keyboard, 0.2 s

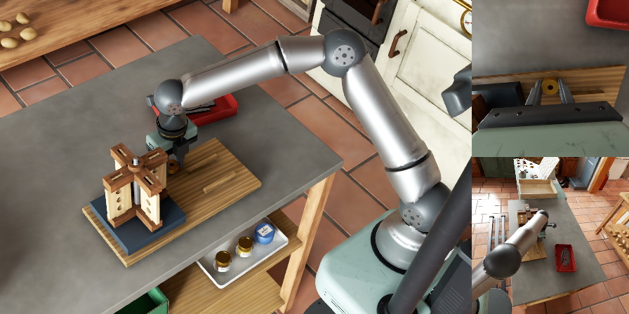R -50 1152 967, 1 100 0, 77 0 63, 32. Base. Camera 1183, 7 75 66, 100 -9 0

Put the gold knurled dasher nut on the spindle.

> r6 x12
